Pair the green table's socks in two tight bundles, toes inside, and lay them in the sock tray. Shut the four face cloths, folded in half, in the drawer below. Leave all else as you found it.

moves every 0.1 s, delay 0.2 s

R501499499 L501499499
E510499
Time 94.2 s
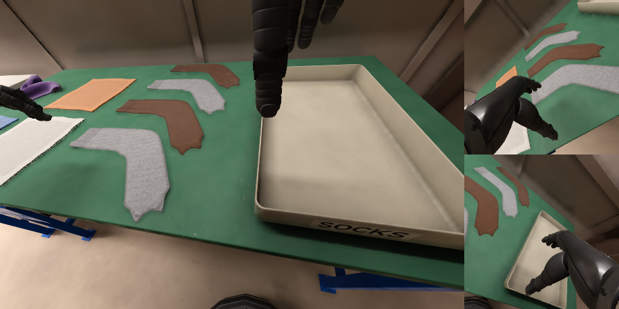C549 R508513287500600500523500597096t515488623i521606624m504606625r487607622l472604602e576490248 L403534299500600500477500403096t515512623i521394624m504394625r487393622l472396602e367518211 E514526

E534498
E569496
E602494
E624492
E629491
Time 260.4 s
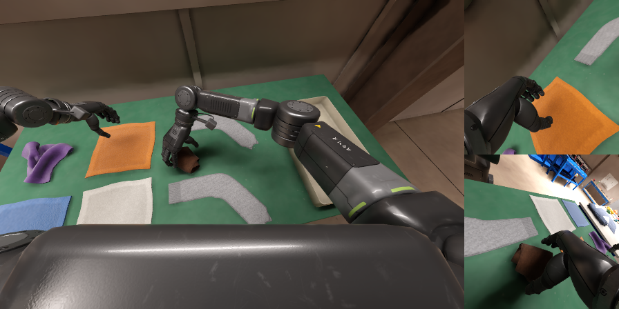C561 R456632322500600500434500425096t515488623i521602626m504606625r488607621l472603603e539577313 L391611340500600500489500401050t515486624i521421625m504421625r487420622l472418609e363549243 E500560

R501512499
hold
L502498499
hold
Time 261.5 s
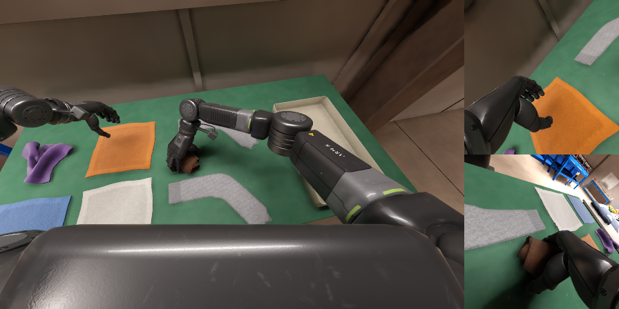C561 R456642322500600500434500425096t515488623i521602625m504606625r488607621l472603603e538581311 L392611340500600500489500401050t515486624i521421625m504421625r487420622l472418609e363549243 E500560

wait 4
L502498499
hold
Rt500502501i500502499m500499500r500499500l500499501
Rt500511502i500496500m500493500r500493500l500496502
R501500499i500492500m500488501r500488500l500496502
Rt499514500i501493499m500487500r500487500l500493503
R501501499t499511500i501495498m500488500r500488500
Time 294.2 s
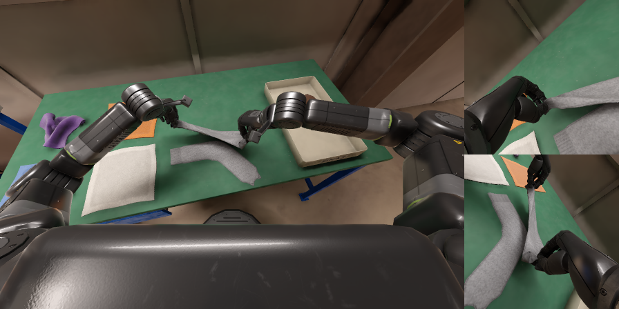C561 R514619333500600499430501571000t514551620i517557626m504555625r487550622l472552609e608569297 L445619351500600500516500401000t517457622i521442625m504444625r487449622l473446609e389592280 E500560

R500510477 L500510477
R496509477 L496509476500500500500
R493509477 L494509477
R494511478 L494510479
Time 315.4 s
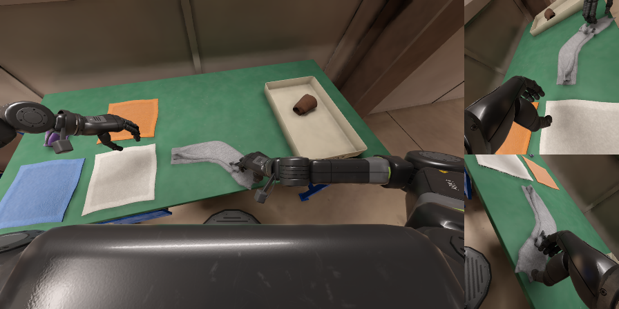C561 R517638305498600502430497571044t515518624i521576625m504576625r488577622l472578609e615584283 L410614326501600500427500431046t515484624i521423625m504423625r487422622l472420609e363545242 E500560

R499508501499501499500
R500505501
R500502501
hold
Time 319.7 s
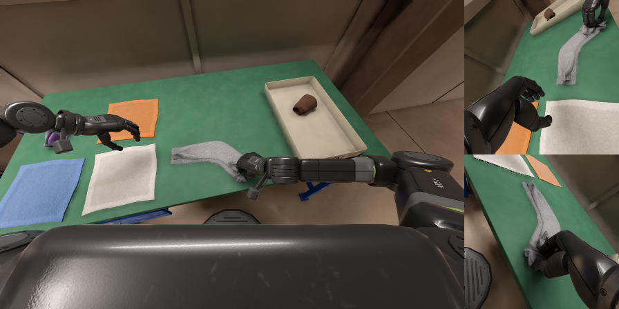C561 R513643308498600501430498571000t516544621i520558625m504559624r488556622l472558610e611588285 L410614326501600500427501431046t515484624i521423625m504423625r487422622l472420609e363545242 E500560

Rt504523488i501481492m501492497r500499500
R502502501t504524488i501480492r500498500l500499500
hold
hold
Rm500492496l500499500
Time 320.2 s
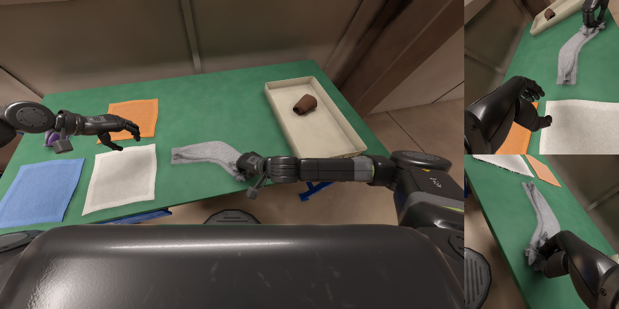C561 R513643308499600501430498571000t516544621i520558625m504557625r488553622l472555610e610588286 L410614326501600500427501431046t515484624i521423625m504423625r487422622l472420609e363545242 E500560

Rt503525487r500499500
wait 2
R501497501499500499500i500479491
R501494502497500497500
R499489503496499495500
R498486504495499494500
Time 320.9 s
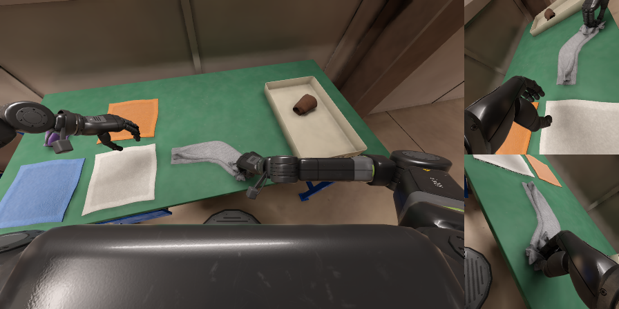C561 R513643308499600500430499571000t514545621i516559625m504557624r488552622l472554610e610588286 L410614326501600500427501431046t515484624i521423625m504423625r487422622l472420609e363545242 E500560

R496484505494500493500
R496484506493500493500
R495486506492500493500
R494487507493500493500
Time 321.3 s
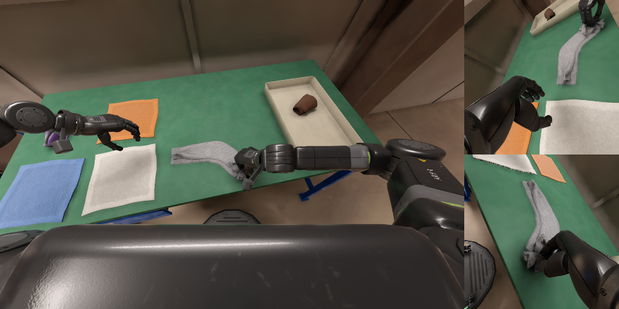C561 R512638309507599493430510571000t514545621i516559625m504557624r488552622l472554610e606585292 L410614326500600500427500431046t515484624i521423625m504423625r487422622l472420609e363545242 E500560

R494489507494500494500
R495492506495500495500
hold
R500498501
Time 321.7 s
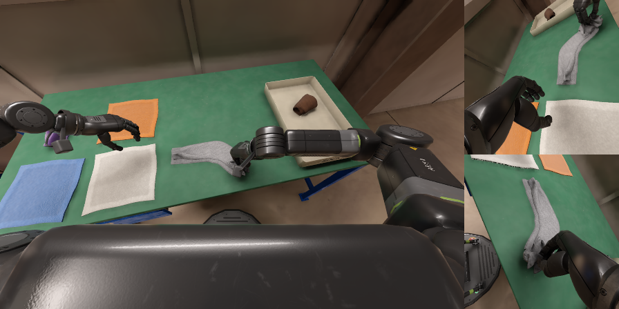C561 R510633311516598484431522569000t514545621i516559625m504557624r488552622l472554610e600581299 L410614325500600500427500431046t515484624i521423625m504423625r487422622l472420609e363545242 E500560

hold
hold
hold
hold
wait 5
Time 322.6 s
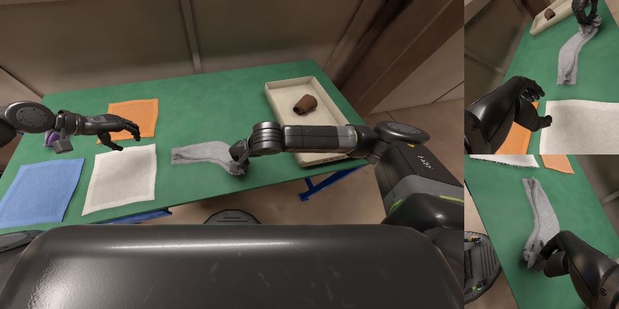C561 R510633312517597483432524569000t514545621i516559625m504557624r488552622l472554610e598581301 L410614326501600500427500431046t515484624i521423625m504423625r487422622l472420609e363545242 E500560

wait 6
R499498501499500498500
R497497503497500497500
R495495505495499495500
R493494507493499493500
R492494508492499492500
R491495508492499492500
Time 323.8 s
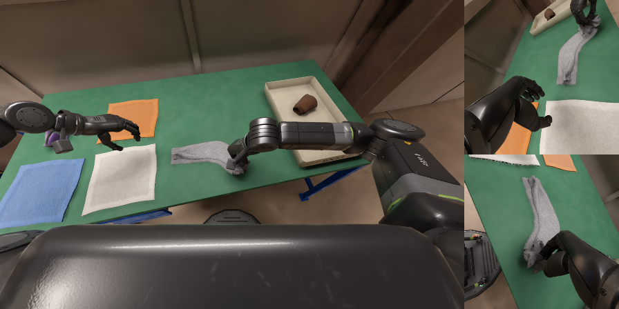C561 R509632312521596480432529568000t514545621i516559625m504557624r488552622l472554610e595580303 L410614326501600500427500431046t515484624i521423625m504423625r487422622l472420609e363545242 E500560

R492497508492499492500
R491498509492499492500
R491500509492500492500
R490501510493500492500
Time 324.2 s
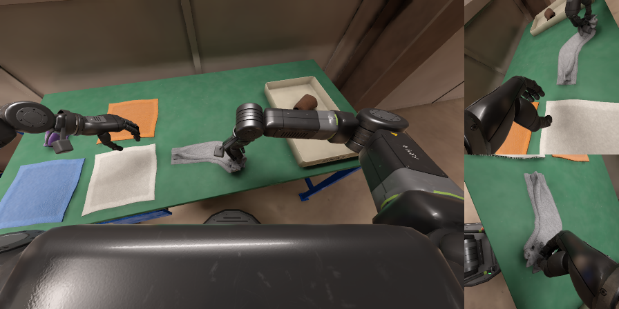C561 R506630315531590470435543563000t514545621i516559625m504557624r488552622l472554610e586577309 L410614325500600500427500431046t515484624i521423625m504423625r487422622l472420609e363545242 E500560

R490503510493499492500
R490504510493499492500
R490505510492499492500m501492497
R489506511492499492500
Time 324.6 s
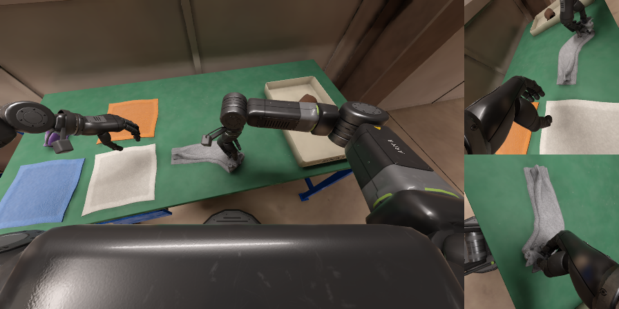C561 R502630319541583461441556558000t514545621i516559625m504557624r488552622l472554610e576576313 L410614325500600500427500431046t515484624i521423625m504423625r487422622l472420609e363545242 E500560

R490508511493499493500
R491509510495500494500l500499500
R492512509496500495500
R492514509497500496500 L501499499
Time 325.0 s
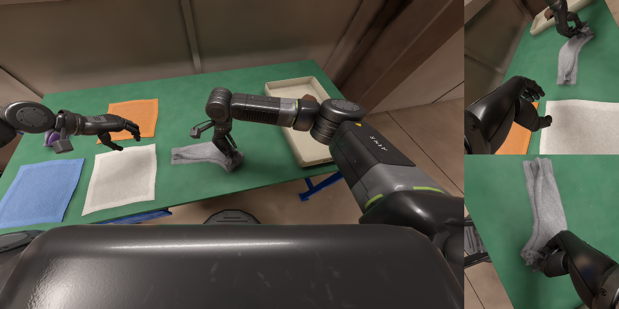C561 R498633322549573453446568550000t514545621i516559625m504557625r488552622l472554610e565576315 L410614325500600500427500431046t515484624i521423625m504423625r487422622l472420609e363545241 E500560

R493513507498500497500
R495510505499500498500e485500500
R498506502
R500502501500500500500
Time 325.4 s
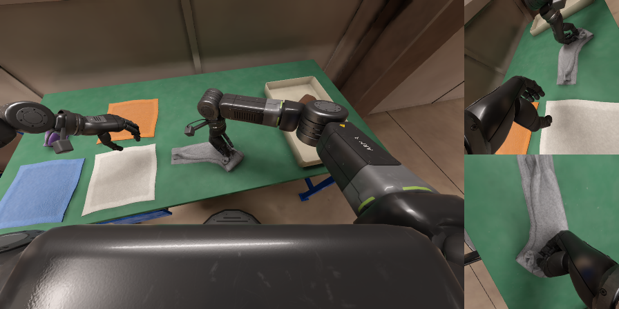C561 R495637326554568450451573547000t514544621i516559625m504556625r488552622l472553610e556577315 L410614325500600500427500431046t515484624i521423625m504423625r487422622l472420609e363545241 E500560

hold
hold
hold
hold
hold
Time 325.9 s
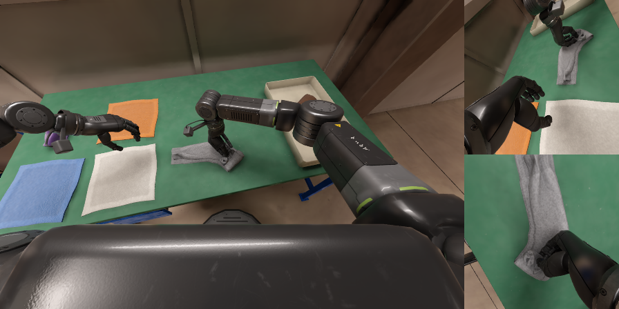C561 R495639327554567449451574546000t514544621i516559625m504556625r488552622l472553610e554577315 L410614325501600500427500431046t515484624i521423625m504423625r487422622l472420609e363545241 E500560

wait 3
R502498499t504522489i504480493m500493497l500501500
Rt502510496i504486496m500497499r500504500l500504500
R502497498t500492501i502501499m500505500r500507499l500511500
R502497498t498491502i499501499m500503501r500507500l501506500
R502497498t498484503i500508500m500508501r500509500l501507500
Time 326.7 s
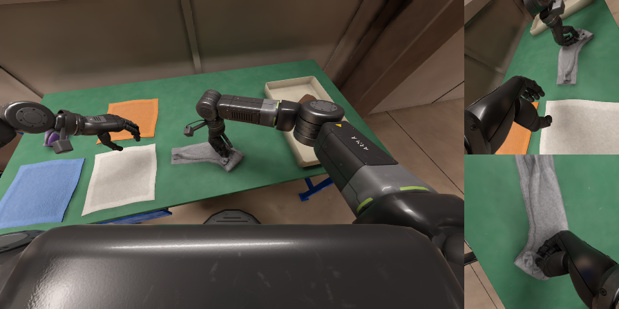C561 R495639326554567449451574546000t517543622i521558626m504556625r488554622l472556610e555577315 L410614325501600500427500431046t515484624i521423625m504423625r487422622l472420609e363545241 E500560

R502497498t499487502i500509501m500508501r500509500l500507500
Rt500493500m500506500
Rt500498500i500502500
hold
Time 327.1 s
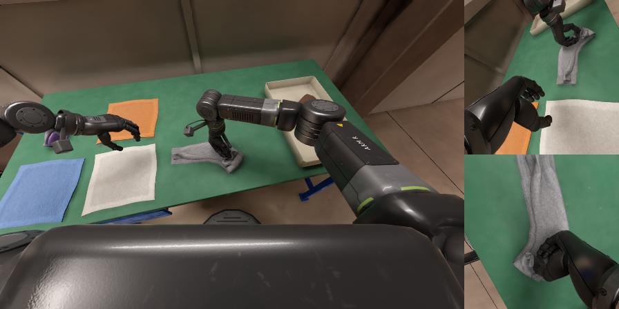C561 R495638326554567449451574546023t515528625i521565626m504565626r488565621l472566610e555576315 L410614325501600500427500431046t515484624i521423625m504423625r487422622l472420609e363545241 E500560

hold
hold
hold
R502499499
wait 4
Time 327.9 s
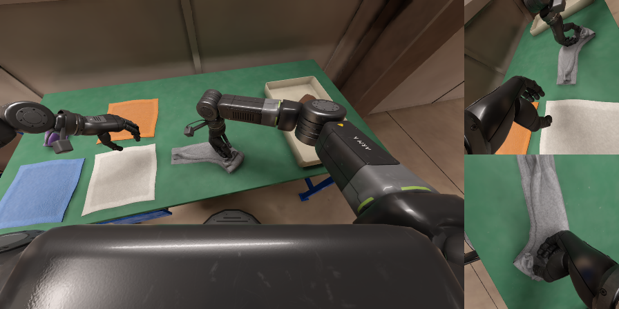C561 R496638326554567449451574546024t515527625i521566626m504567625r488567621l472568610e556576315 L410614325501600500427500431046t515484624i521423625m504423625r487422622l472420609e363545241 E500560

hold
R499497501t500501500i500499500m500499500r500499500
R496494503t500498500i500502500m500502500r500502500l500502500
R494491506t500493500i500508500m500507500r500508500l500508500
R493489506t500492500m500508500
R495487504503500504500
R498486502506500507500
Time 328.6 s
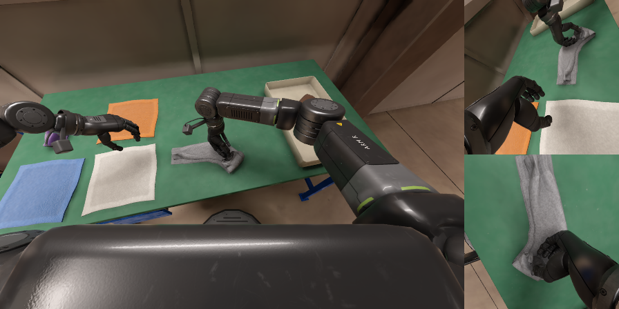C561 R494636327554567449451574546029t515525625i521569626m504569625r488570621l472571610e554575315 L410614325501600500427500431046t515484624i521423625m504423625r487422622l472420609e363545241 E500560

R501486501509500510500
R501486500509500510500
R501486500509500510500
R501486499509500510500
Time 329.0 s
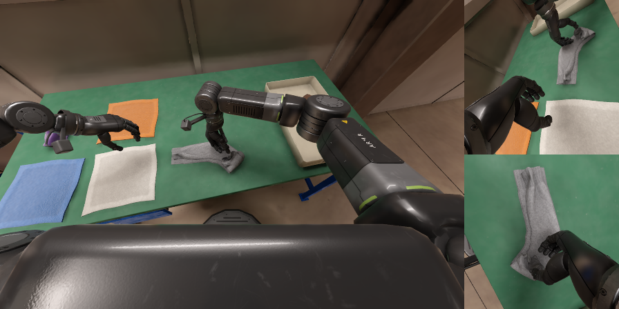C561 R492632328549574454446567551040t515519625i521574626m504574625r488574621l472576610e558574316 L410614325501600500427500431046t515484624i521423625m504423625r487422622l472420609e363545241 E500560

R501486499509500510500
R501486499509500510500
R502488499507500508500
R502492499505500506500
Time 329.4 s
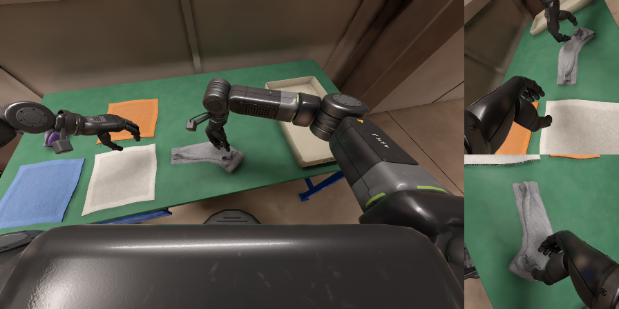C561 R492627329538585464438553558040t515519625i521574626m504574625r488575621l472576610e566573316 L410614325501600500427500431046t515484624i521423625m504423625r487422622l472420609e363545241 E500560

R501495499
hold
hold
hold
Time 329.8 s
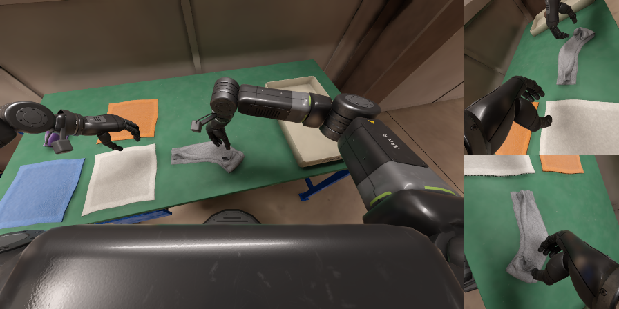C561 R492624329531590471434543562040t515519625i521574626m504574625r488575621l472576610e571573315 L410614325501600500427500431046t515484624i521423625m504423625r487422622l472420609e363545241 E500560

hold
R510495500502499503500 L506498500500503500500
R519491501504497505500 L511498501500506500500
R533485503507495508500e544493490 L519498503500510500500
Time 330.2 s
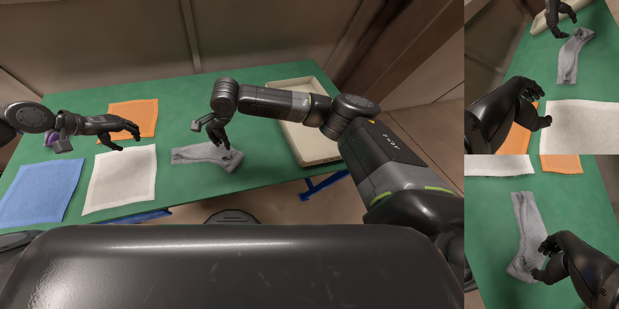C561 R492624329531590471434543561040t515519625i521574626m504574625r488575621l472576610e571572315 L410614325501600500427500431046t515484624i521423625m504423625r487422622l472420609e363545241 E500560

R540481503508492510500 L525498504500512501500
R545479503509491512500 L530498504500514501500
R545481502509491513500 L532498504500515501500
R545484502509492513500 L533499504500515500500
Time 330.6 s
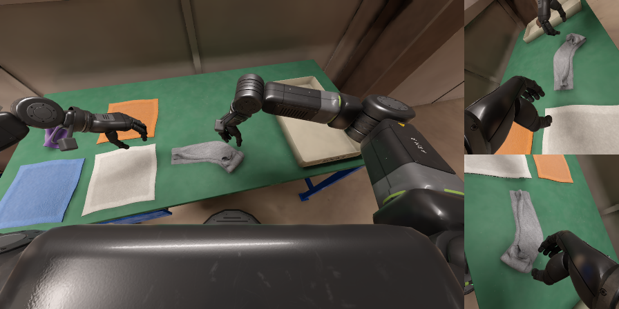C561 R503618331523596481425529559040t515519625i521574626m504574625r488575621l472576610e585571311 L417614327500600500419500442046t515484624i521423625m504423625r487422622l472420609e363552245 E500560

R544487502508492512500 L533499504500515500500
R544490501506491508500 L536500503500517500500
R544492501503491505500 L538500503500519500500
R545493500501492503500 L541501501500520500500
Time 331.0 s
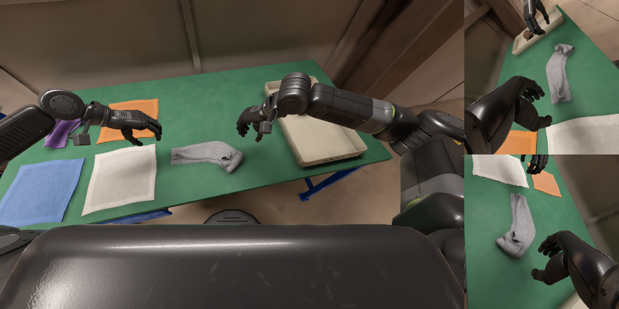C561 R519613332508600495416510553040t515519625i521574626m504574625r488575621l472576610e607570298 L429614328500600500409500459046t515484624i521423625m504423625r487422622l472420609e365565254 E500560

R547494499501492503500 L543502500500520500500
R547494497501492503500 L547502497500520500500
R546495496501492503500e525485466 L548503496500520500500
R542496496500492502500e520487470 L548503495500520500500
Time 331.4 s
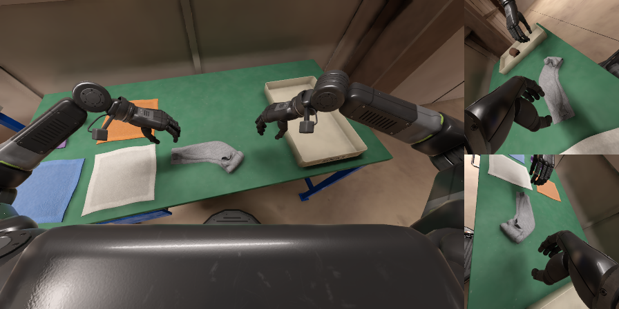C561 R536610332504600498410505543040t515519625i521574626m504574625r488575621l472576610e621566285 L444615328500600500401500484046t515484624i521423625m504423625r487422622l472420609e372576266 E500560

R537496496501492502500 L547505495500520500500
R530498496501492502500 L546505494500520501500
R525498497501493502500 L546506493500520501500
R520499497500495501500 L548505493501518503500
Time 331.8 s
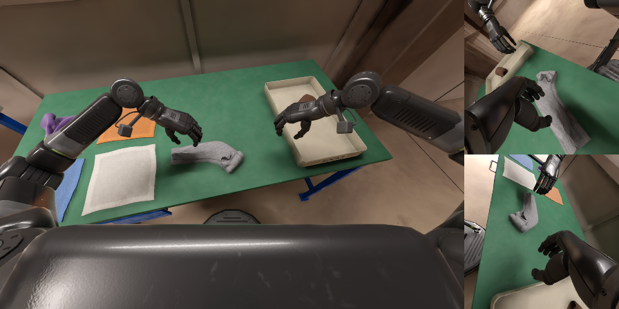C561 R551609330501600500406501533040t515519625i521574626m504574625r488575621l472576610e629562273 L462617327500600500401500511046t515484624i521423625m504423625r487422622l472420609e383585280 E500560

R516499497500496500500 L551506492502517504500
R513499497 L554508490503516506500
R512499497500498500500 L555509489504516506500
R511499497 L551510488504515506500
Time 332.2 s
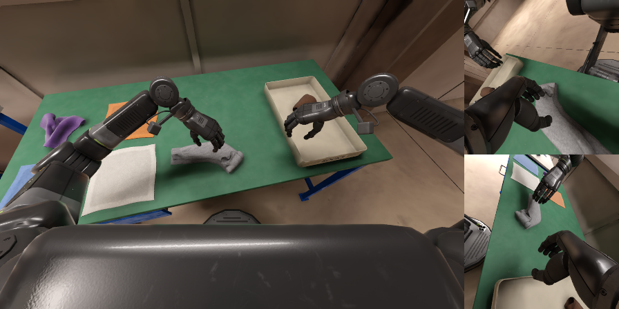C561 R558609329500600500404500527040t515519625i521574626m504574625r488575621l472576610e631561267 L480619324495600502406495534046t515484624i521423625m504423625r487422622l472420609e397589292 E500560

R509499497500498500500 L546512489504515506500
R505499498500498500500 L535515490503516506500
R503499499500498500500 L525519492503515506500
L513528494504510506500
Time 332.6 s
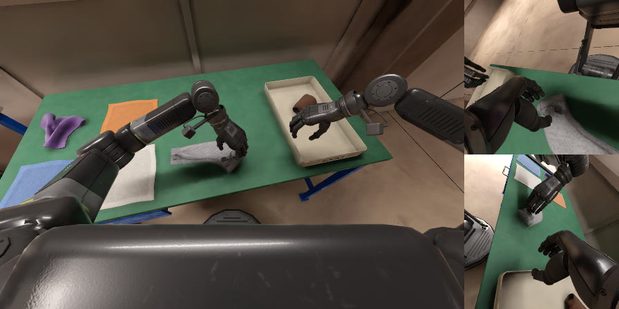C561 R562609329499600500403499525040t515519625i521574626m504574625r488575621l472576610e632560264 L499624320487599508416485552046t515484624i521423625m504423625r487422622l472420609e416592302 E500560

L506536496504504505500
L501535498503501503500
L498527500
L498515500
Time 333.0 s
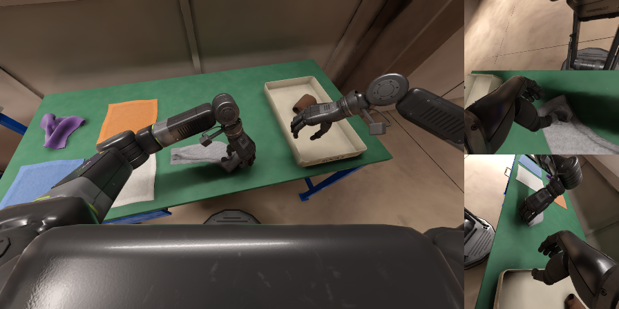C561 R563609329499600500403499524040t515519625i521574626m504574625r488575621l472576610e632560263 L504635319481597514424476560046t515484624i521423625m504423625r487422622l472420609e425594304 E500560

hold
hold
hold
hold
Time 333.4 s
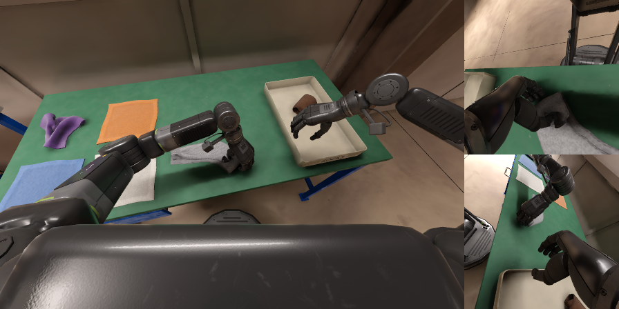C561 R563609329499600500403499524040t515519625i521574626m504574625r488575621l472576610e632560264 L504641319481597515424475560046t515484624i521423625m504423625r487422622l472420609e426596303 E500560

hold
R497498499 L498498499
hold
hold
R499499499
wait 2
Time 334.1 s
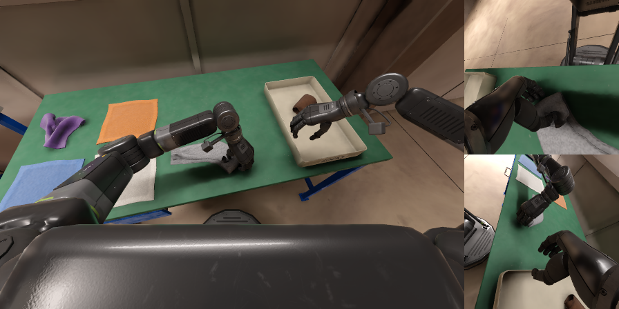C561 R562609329499600500403499524040t515519625i521574626m504574625r488575621l472576610e632560264 L504640319481597515424475560046t515484624i521423625m504423625r487422622l472420609e425596303 E500560

hold
L499500500
L498501500
hold
L498501499
L499501499
L499502499
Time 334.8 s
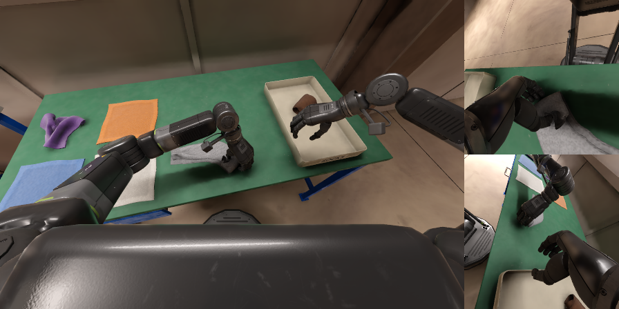C561 R562609328499600500403499524040t515519625i521574626m504574625r488575621l472576610e632560264 L503641319481597515424475560046t515484624i521423625m504423625r487422622l472420609e425596303 E500560

hold
L499501500
L499501500
hold
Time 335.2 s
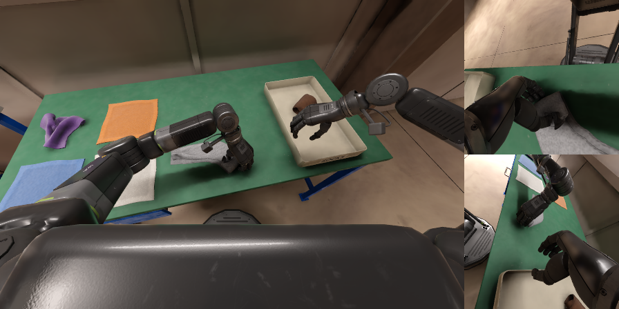C561 R562609329499600500403499524040t515519625i521574626m504574625r488575621l472576610e632560264 L503642319481597515424476560046t515484624i521423625m504423625r487422622l472420609e425597302 E500560

hold
L498501500t500496500i500501500m500501500r500505500l500505500
L497501501t501492499i500503500m500502500r500506500l500506500
L497501501501500501500t501487498i500506499m500504499l500505500
L497500501t501482497i500509499m500505499r500504500l500503500
L497500501502500502500t502479494i500512498m500507498r500503500l500503500
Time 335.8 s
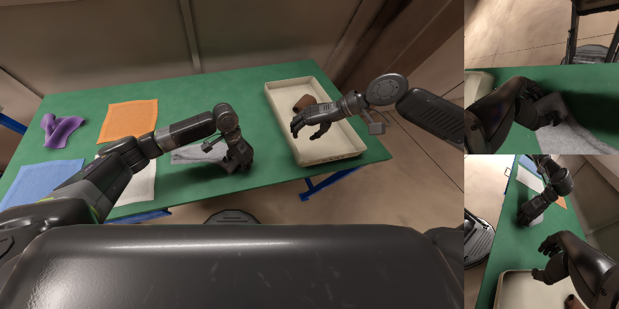C561 R562609329499600500403499524040t515519625i521574626m504574625r488575621l472576610e632560264 L503642319481597515424476560039t515479624i521425625m504424625r487427622l472425609e425597302 E500560

L497499501502500502500t501486496m500506499r500504500l500504500
L498500500502500503500t500494498m500505499r500505500l500505500
L498500500502500502500t500502501i500502500m500502500r500505500l501505500
L498500500502500503500t500502502m500501501
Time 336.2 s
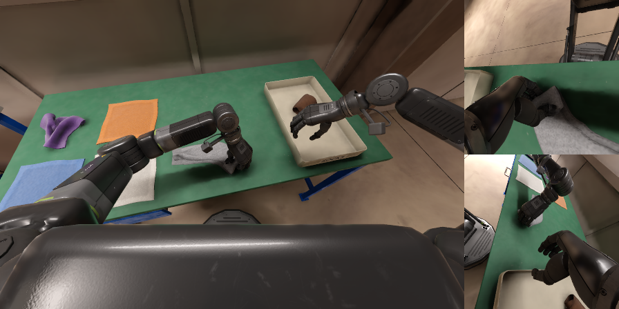C561 R562609329499600500403499524040t515519625i521574626m504574625r488575621l472576610e632560264 L502642320478596517425472560012t516461620i521435624m504432624r487431622l472429609e425596303 E500560

L497500501503500503500t500503502i500500501r500503500l500503500
L498500501503500503500t500498500i500502500m500502500
L498500501503500503500m500503500r500503500l500502500
L498500500503500504500t500495499i499504499m500503500l500502500
